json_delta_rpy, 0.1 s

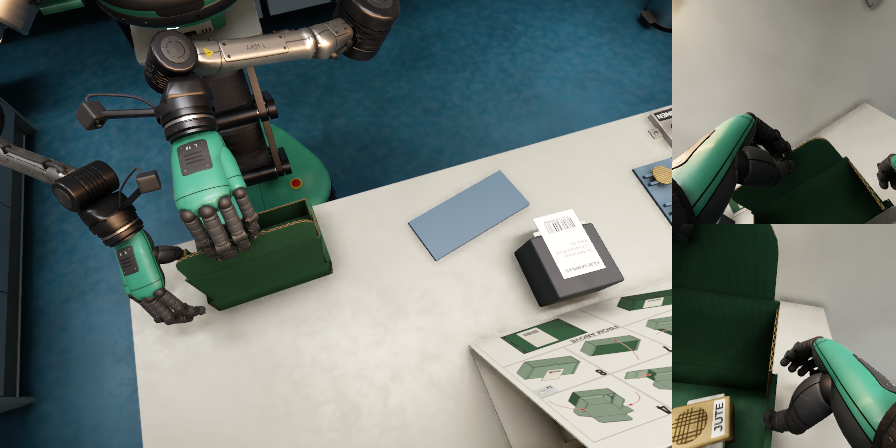R 615 -91 937, 15 46 -88, 98 -21 5, 63, tips 15 8 124, 21 86 125, 4 85 126, -13 86 121, -28 89 109. L 633 -4 1105, 45 2 -89, -89 -2 -46, 0, tips 15 -42 124, 22 -54 125, 4 -55 125, -13 -56 122, -27 -54 110. Base. Camera 844 94 1565, -39 10 -92, 29 96 -2

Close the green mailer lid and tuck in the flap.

{"right": {"grip": 0.69}, "left": {"position": {"x": -3.1, "y": 0.1, "z": -1.5}, "rotation": {"roll": 0.1, "pitch": -4.2, "yaw": -0.2}, "middle": {"middle_x": -0.5, "middle_y": 1.2, "middle_z": -0.4}}}
